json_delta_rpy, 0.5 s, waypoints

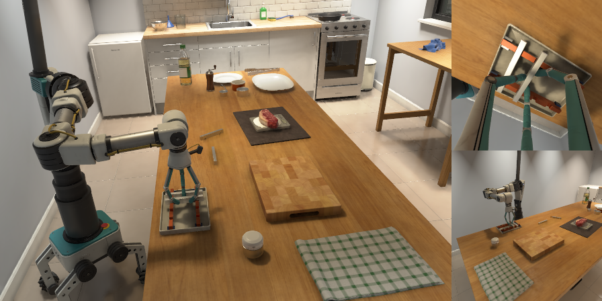R 175 -679 38, 2 3 -100, -61 -79 -4, 25, tips 0 -7 199, 22 13 199, -21 13 200. Base. Camera -413 -1569 783, 59 66 -47, 73 -68 -4

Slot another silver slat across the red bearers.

{"arm": {"position": {"x": -0.1, "y": 0.2, "z": -9.4}, "rotation": {"roll": 0.0, "pitch": -0.1, "yaw": 0.0}, "grip": 0.06, "thumb": {"thumb_x": 0.0, "thumb_y": 2.3, "thumb_z": -3.2}, "index": {"index_x": -0.7, "index_y": -4.7, "index_z": -1.6}, "middle": {"middle_x": 0.3, "middle_y": -4.6, "middle_z": -1.4}}, "base": {"forward": 0.0, "left": 0.1, "turn_left": 0.0}}
